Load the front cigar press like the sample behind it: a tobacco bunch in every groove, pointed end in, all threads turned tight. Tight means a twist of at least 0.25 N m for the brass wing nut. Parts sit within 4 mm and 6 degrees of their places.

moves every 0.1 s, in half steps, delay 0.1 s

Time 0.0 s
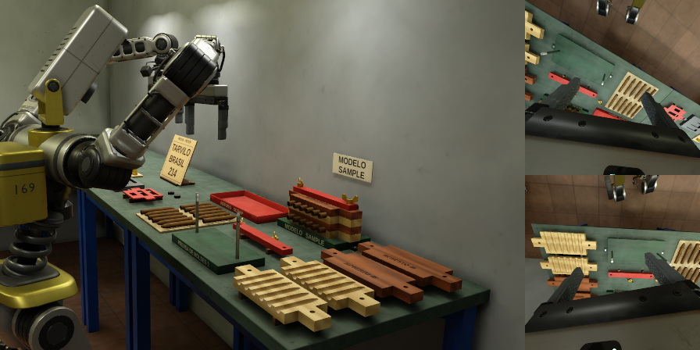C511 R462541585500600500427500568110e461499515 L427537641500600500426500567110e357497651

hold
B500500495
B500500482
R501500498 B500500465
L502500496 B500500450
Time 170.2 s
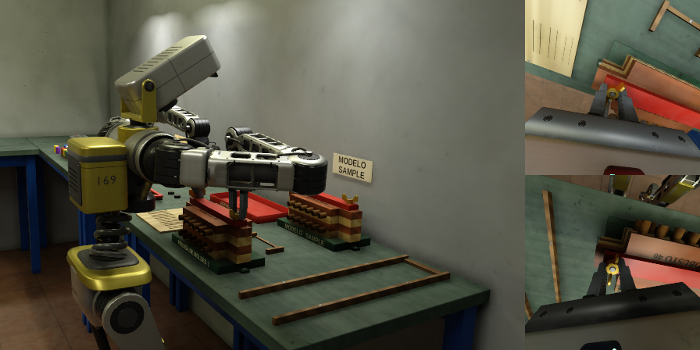C511 R483598599500600500417501556020e523554541 L449598656499600499566500425020e404534712

R500500500500526500500 L500500500500524500500
R500500500500548500500 L500500500500546500500
R500500500500570500500 L500500500501568498500
R500500500500588500500e500490497 L500500500501588498500e500500500
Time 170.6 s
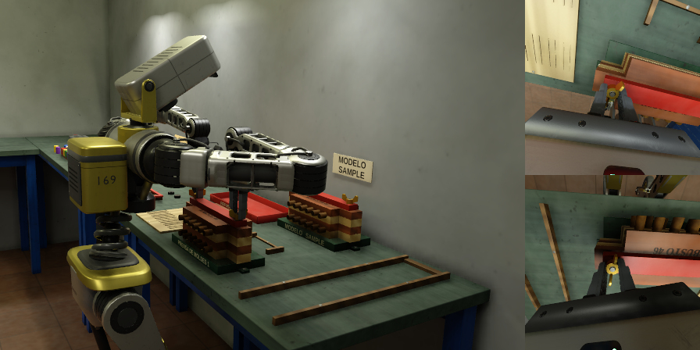C511 R483598599500600499436501577020e523554541 L449598656499600500543500410020e404535712

R500500500500602500500 L500500500500602500500
R500500500500608500500 L500500500500608500500
R500498500502610501500 L500500500500608500500
R501498498502610501500 L502500501500608500500e503506500
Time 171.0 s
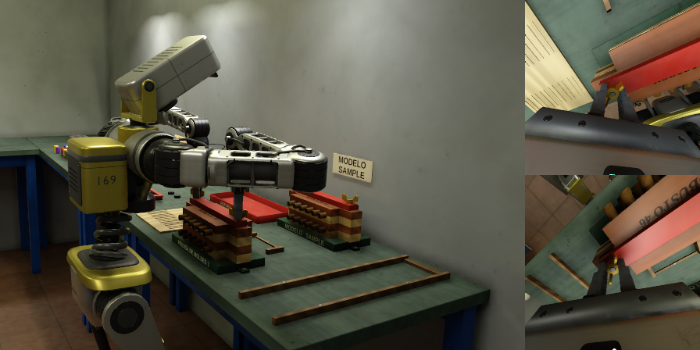C511 R483598600500600499507501600020e523552541 L449598656500600500468500405020e405537712

R501498498500610500500 L502500501500608500500
R501498498500610500500e500486497 L502500501500608500500e499506502
R501498498500608500500 L502498501500606500500
R500498497500598500500 L502498501500596500500
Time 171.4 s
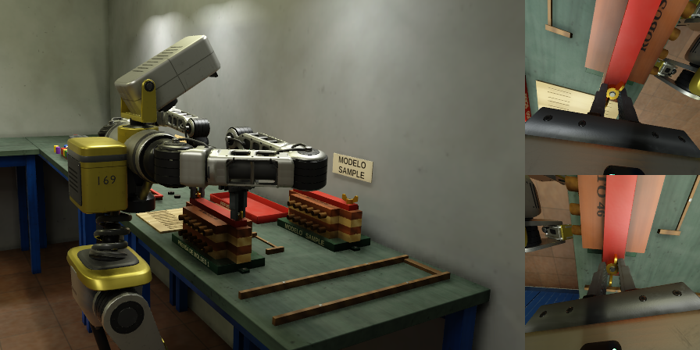C511 R483598600499600501579500561020e523550540 L449598656500600500409500459020e405538713

R500498497500582500500 L502498501500582500500
R498498499499558502500 L502500501501558498500
R498500499499536502504 L502500501501536498504
R498500499500518500500 L503500500500518500500
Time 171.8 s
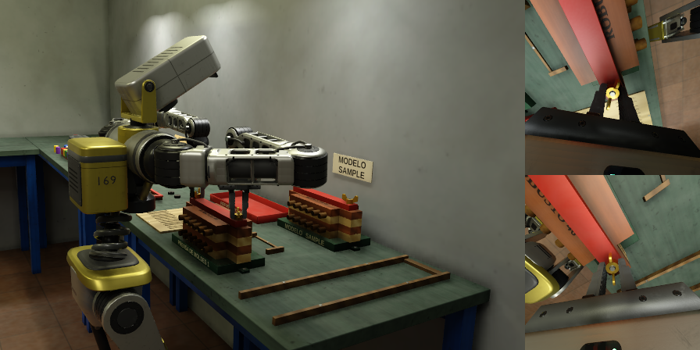C511 R483598600500600500599500510021e523549540 L449598656500600501401500513021e405540713

hold
hold
hold
hold
R498500499499508502500 L501500498498508499500
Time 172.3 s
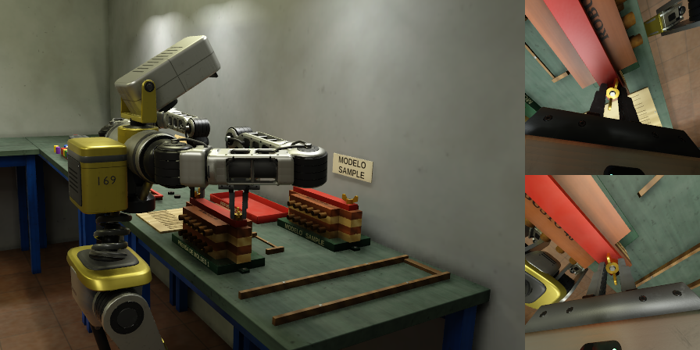C511 R483598600500600501600500507021e523549540 L449598656500600500401500515021e405540713

R498500499499520502500 L501500498498520499500e498494499
R497500500500536500500 L503500500501536498500
R499500502500550500500 L502500501501552498500
R498500499500562500500 L502500501500564500500
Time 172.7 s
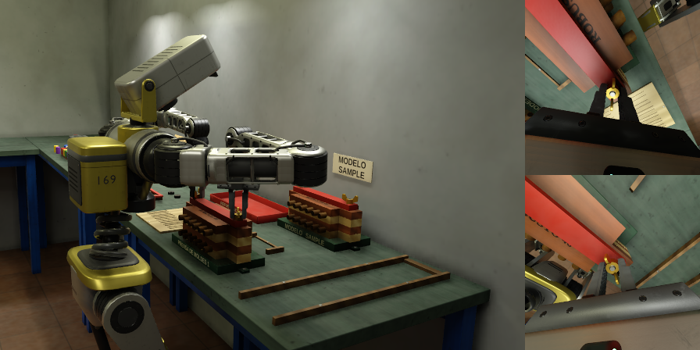C511 R483598600500600500598500481021e523549540 L449598656500600500409500541021e405540713

R498500499500570500500e501488496 L501500498500570500500
R498500499500574500504 L501500498500574500504
R499500502500574500504 L501500498500576500504e503502500
R499500502502568501500 L500500500500570500500
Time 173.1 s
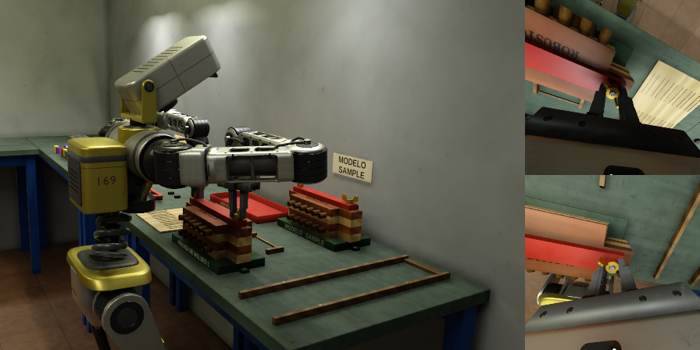C511 R483598600500600500575500434022e523547540 L449598656500600500443500582021e405541713

R500500500500562500500 L502500501500562500500
R500500500500546500500 L502500501500546500500
R500500500500530500500 L502500501500530500500
R498500499500518500500 L502500501500518500500
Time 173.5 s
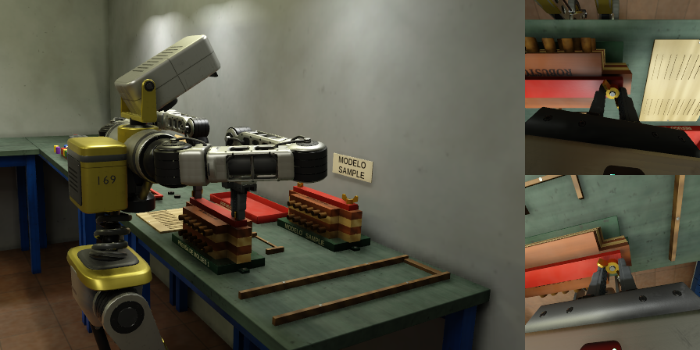C511 R483598600500600500550500413022e523546539 L449598656500600500472500596021e405542713

hold
hold
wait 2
R498500499500506500540 L502500501500506500540
hold
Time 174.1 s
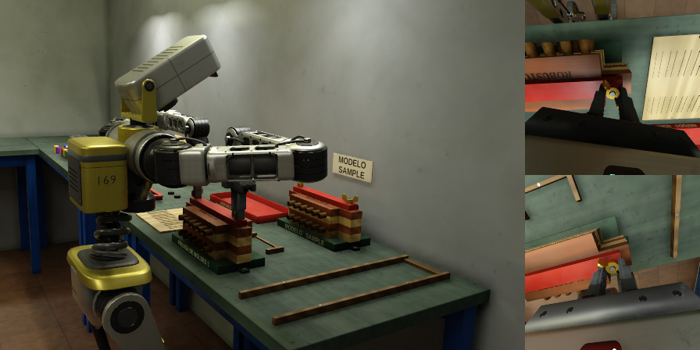C511 R483598599500600500547500412048e523546539 L449598656500600500475500597039e405542713

R500500500500504500500
hold
hold
hold
R502490501 L498492499
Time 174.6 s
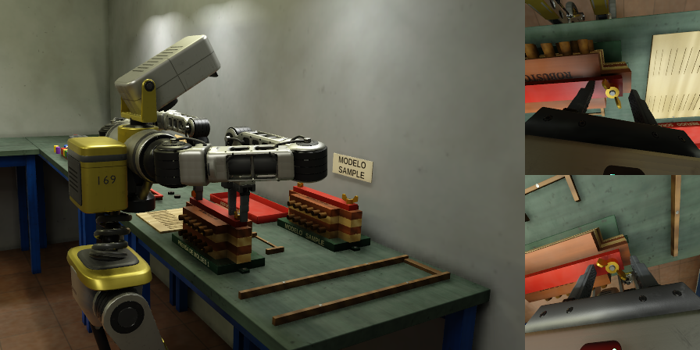C511 R483598599500600500546500411062e523546539 L449598656500600500476500597062e405542713

R502476501500498500500 L498476499500498500500
R503452495 L498452503
R506426487500496500500 L494426513500496500500e475462497
R517414473 L482414529
